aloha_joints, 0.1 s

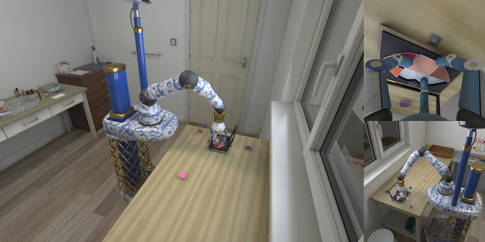R joints 19 56 46 107 -59 44 -23, 491 124 23, 0 0 -100, 10 99 0, 51, tips 0 -33 134, 29 17 134, -29 17 135. Torso joints 547. Base. Camera 670 -980 809, -32 80 -50, 93 36 0
[0.324, 0.984, 0.800, 1.869, -1.036, 0.773, -0.397, 0.36, 0.000, -0.033, 0.134, 0.029, 0.017, 0.134, -0.029, 0.017, 0.135, 0.547, 0.000, 0.000, 0.000]

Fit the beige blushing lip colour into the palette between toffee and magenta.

[0.326, 0.983, 0.799, 1.877, -1.040, 0.765, -0.394, 0.37, 0.000, -0.035, 0.136, 0.029, 0.017, 0.134, -0.030, 0.017, 0.135, 0.547, 0.000, 0.000, 0.000]
